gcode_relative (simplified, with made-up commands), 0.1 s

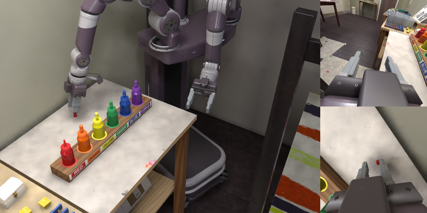R -7 -613 60, -4 -27 -96, -99 16 0, 31. L 346 -252 100, 51 -82 -26, -85 -53 0, 68. Base. Camera 1146 -1083 997, -61 49 -62, 63 78 0

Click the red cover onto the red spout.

T1 G91 G1 X-2.2 Y1.2 Z-1.1 A-0.1 B-0.1 C-0.3 S31.4
